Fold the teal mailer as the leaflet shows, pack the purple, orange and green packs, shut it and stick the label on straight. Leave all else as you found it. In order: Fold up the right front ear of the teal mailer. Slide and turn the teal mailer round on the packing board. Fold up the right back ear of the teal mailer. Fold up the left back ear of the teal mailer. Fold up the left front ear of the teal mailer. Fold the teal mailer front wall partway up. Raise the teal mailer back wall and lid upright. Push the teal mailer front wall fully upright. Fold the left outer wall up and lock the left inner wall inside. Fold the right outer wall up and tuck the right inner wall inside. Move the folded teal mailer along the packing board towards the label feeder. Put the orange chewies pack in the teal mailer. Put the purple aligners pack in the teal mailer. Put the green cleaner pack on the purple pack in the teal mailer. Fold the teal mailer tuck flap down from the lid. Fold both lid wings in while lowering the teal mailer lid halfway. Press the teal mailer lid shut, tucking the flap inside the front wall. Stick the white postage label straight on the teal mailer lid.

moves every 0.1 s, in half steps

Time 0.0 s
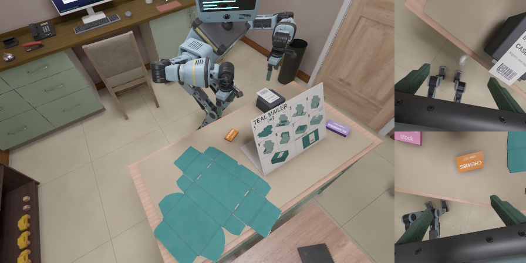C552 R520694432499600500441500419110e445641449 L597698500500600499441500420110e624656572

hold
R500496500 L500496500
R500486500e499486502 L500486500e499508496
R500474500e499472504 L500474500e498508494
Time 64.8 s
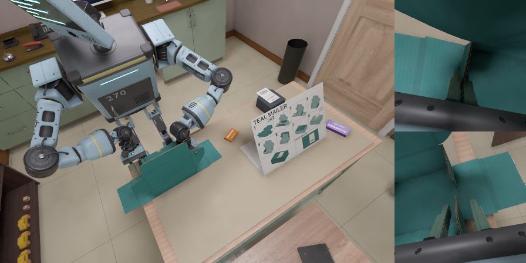C552 R413721355530578445412499452037e350643334 L472725369513597477413500451003e515653438

R528536456493500496497e505514503
R525522454e502502499
R525510454e499492498
R525514452e499496498
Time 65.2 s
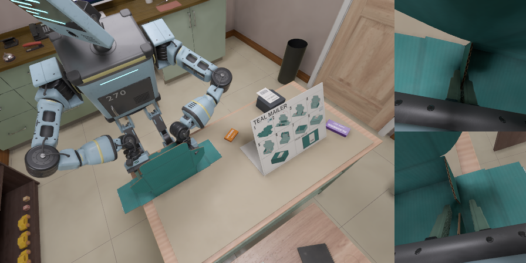C552 R419724345531577444413500452034e351643334 L472725369513597477413500451003e515653438

R524522450500500500491e502502501
R522532457e507510502
R518534464e509516504
R508528483e507516504
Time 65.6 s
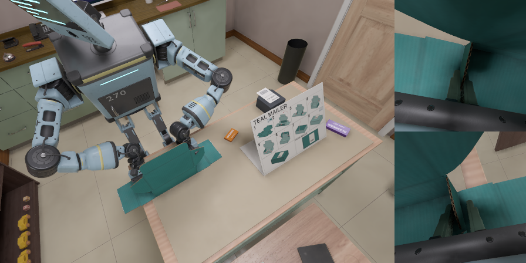C552 R424727337530578445413500451025e352643334 L472725369513597477413500451003e515653438

hold
hold
hold
R498504499483500492500 L494508502512502505490
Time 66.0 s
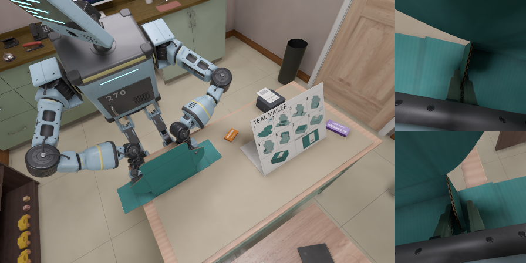C552 R424727337531577444413500451025e352642334 L472725369512597478413500451003e515653438

R496492501472502487500 L496502501519502510500
R493486506469502483500 L498496499521502511500
R494484510471500483500 L498496499520502511500
R494494510479500489475e512518505 L496500499512502507500
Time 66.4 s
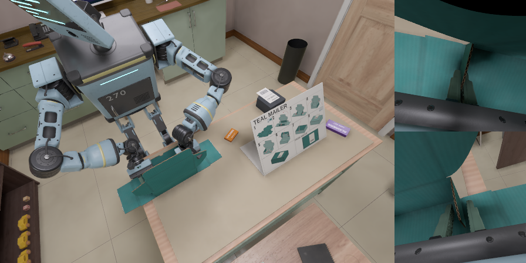C552 R424722337538564433413500451025e352646335 L472724369505599490413500450002e514652435

hold
hold
R495512503
hold
hold
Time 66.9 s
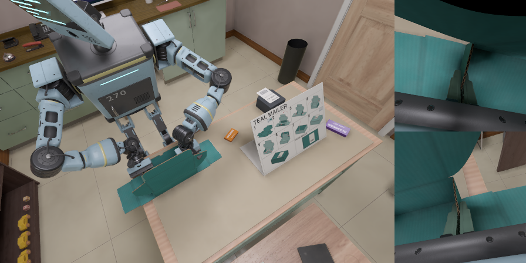C552 R424721337539561431413499450002e353645335 L472723369505600492413500450002e514652435

hold
hold
L499500498500500500500
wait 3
L499502502500500500513
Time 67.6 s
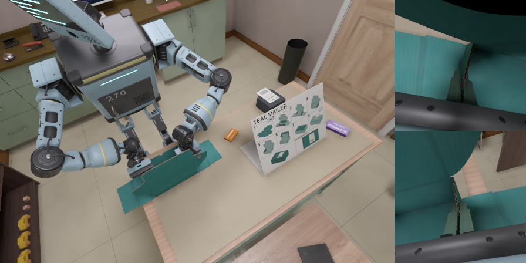C552 R424721337539561431413499451002e353645335 L472723368505600492413500450002e514652435

hold
hold
hold
L499500498500500500515
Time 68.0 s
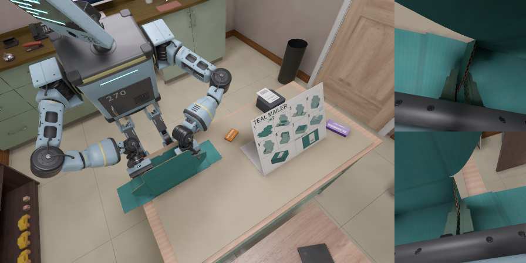C552 R424721337538561431413500451002e353645335 L472723369505600492413500450015e514652435

hold
hold
L501472502504502501500
L502432506505502503494
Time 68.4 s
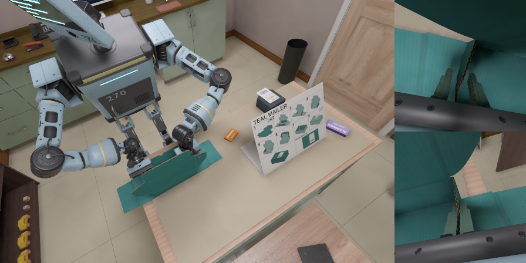C552 R424721337538561431413499451002e353645335 L472721369504600493413500451030e514651435

L519420516505502503500
L542436533507500502490
L564466545505500503500e537472556
L576496553505500503493e539482570
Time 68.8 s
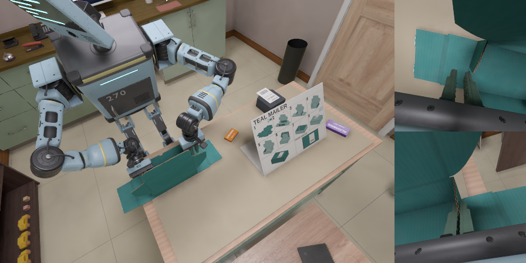C552 R424721337538561431413500451002e353645335 L480707376502600496413500452014e521643443

L581514557505500503500e534492574
L584520559505500503495
L580530554504500501500
L572546547504500501500
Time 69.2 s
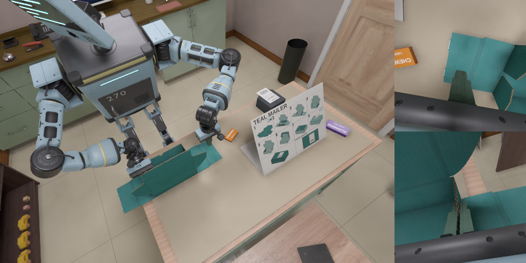C552 R424721337538561431413499451002e353645335 L498712388500600499413500451000e527643459

L555560537
L537568523
L519564510
L507556502e494516493
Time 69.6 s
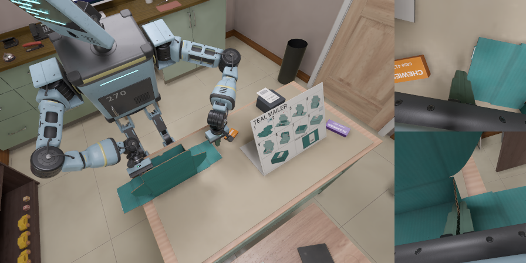C552 R424721337538561431413499451002e353645335 L507725394500600500413500451000e527647465

L500536500
hold
hold
L498506499
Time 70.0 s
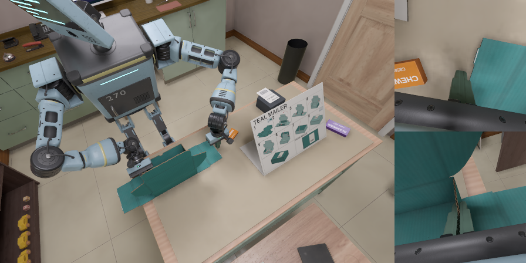C552 R424721337538561431413499451002e353645335 L507729394500600500413500452000e527648464

L492504494
L490502492
L490502494
L498502499
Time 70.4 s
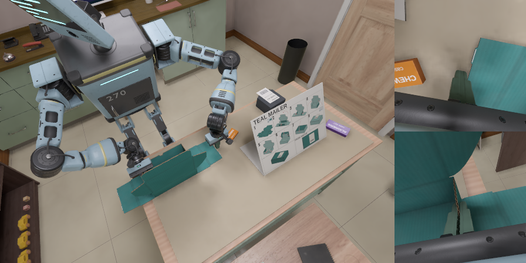C552 R424721337538561431413499451002e353645335 L507729393500600500413500451000e526648463

L498502499
hold
L495502497
hold
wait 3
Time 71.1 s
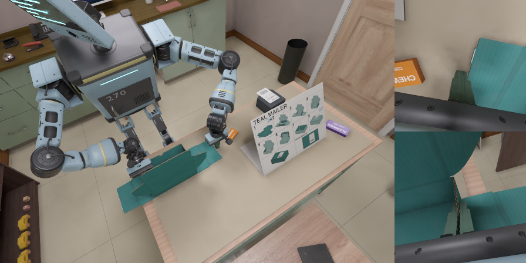C552 R424721337538561431413499451002e353645335 L506729393500600500413500451000e526648463

L495500497
L493498498
hold
L499498498
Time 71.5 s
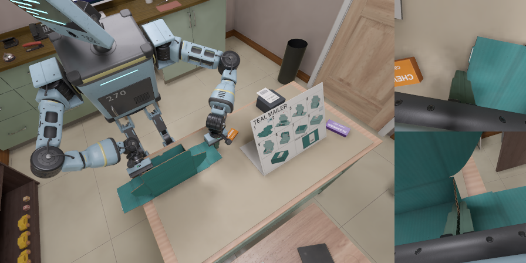C552 R424721337538561431413500451002e353645335 L505729393500600500413500452000e526649463

L499498498
L497500497
L495500497
L495500497
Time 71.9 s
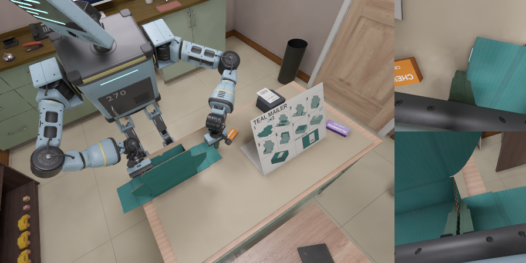C552 R424721337538561431413499451002e353645335 L505729393500600500413500451000e526649463

hold
hold
L495488497488500495500
L493474496477500491500
L490472494470500495500
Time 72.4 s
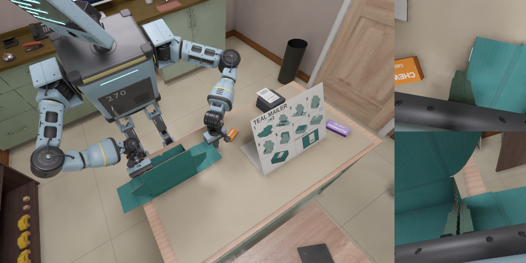C552 R424721337538561431413499451002e353645335 L505726393504600493413500451000e527647466

L488476493466500503500
L485478491468498511500
L483480490474498519500
L481482490480500526500
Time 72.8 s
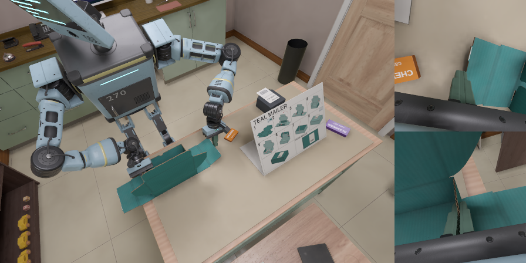C552 R424721337538561431413499451002e353645335 L504721392499596471414484451000e529646478

L477482490481502530500
L469486483483500529500
L459492478486500526500
L454496475491502521500
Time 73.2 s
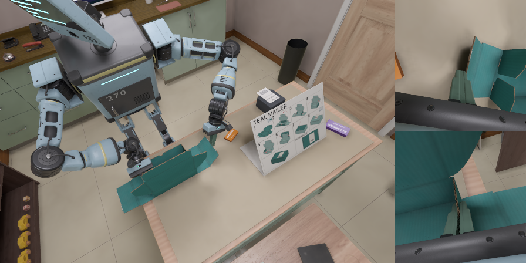C552 R424721337538561431413499451002e353645335 L498718389481589460419462455000e528646482

L459492478493500512510
L459472478494500508500e500498485
L457456476496500507525e503488481
L452458473
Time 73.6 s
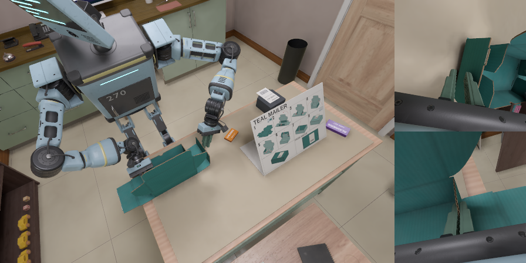C552 R424721337538561431413499451002e353645335 L490712384474586456422454457023e529645479

L454470473499500502520
L458482474
L459492476498500501514
L451500471500500500500
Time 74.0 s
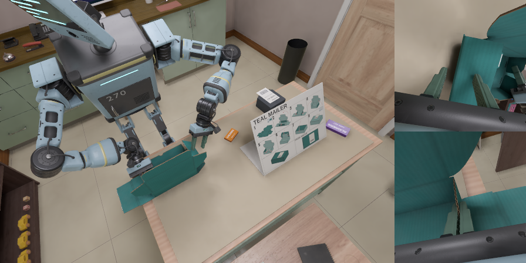C552 R424721337538561431413499451002e353645335 L480708379473585455423453457053e528647472

L446504469
L465504478
L490502492
hold
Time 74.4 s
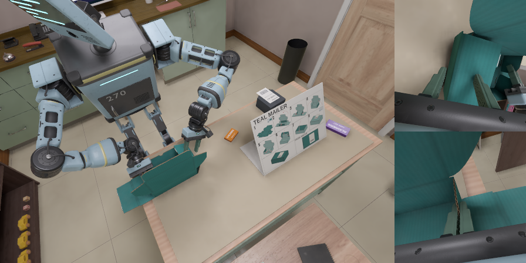C552 R424721337538561431413499452002e353645335 L473708375473585456423453457053e527649465

hold
L477510481503500495500
L455518464505500488500e479512429
L463526468511500480500
